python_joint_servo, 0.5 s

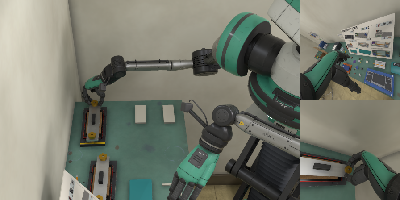R joints -24 32 47 99 20 -68 37, 258 -678 55, 0 0 -100, 39 -92 0, 27, tips 15 26 124, 24 68 125, 6 68 125, -10 40 61, -22 40 55. L joints 103 21 -90 101 64 -86 81, 489 -36 314, 0 0 -100, -100 0 0, 96, tips 15 12 123, 21 -106 124, 4 -106 125, -13 -107 122, -28 -104 102. Torso joints 319. Base. Camera 1017 325 1183, -54 -51 -67, -68 73 1
right.servo_j([-0.412, 0.563, 0.817, 1.720, 0.345, -1.193, 0.650])
right.gripper.move(0.027)
right.move_thumb(0.015, 0.026, 0.124)
right.move_index(0.024, 0.068, 0.125)
right.move_middle(0.006, 0.068, 0.125)
right.move_ring(-0.010, 0.040, 0.061)
right.move_little(-0.022, 0.040, 0.055)
left.servo_j([1.804, 0.364, -1.563, 1.770, 1.112, -1.504, 1.422])
left.gripper.move(0.096)
left.move_thumb(0.015, 0.012, 0.123)
left.move_index(0.021, -0.106, 0.124)
left.move_middle(0.004, -0.106, 0.125)
left.move_ring(-0.013, -0.107, 0.122)
left.move_little(-0.028, -0.104, 0.102)
torso.move(0.319)
base.move(0.000, 0.000, 0.000)

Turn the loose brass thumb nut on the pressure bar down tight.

right.servo_j([-0.591, 0.784, 0.905, 1.387, 1.397, -1.030, -0.762])
right.gripper.move(0.028)
right.move_ring(-0.010, 0.040, 0.064)
right.move_little(-0.021, 0.039, 0.058)
left.servo_j([1.804, 0.363, -1.564, 1.769, 1.111, -1.504, 1.421])
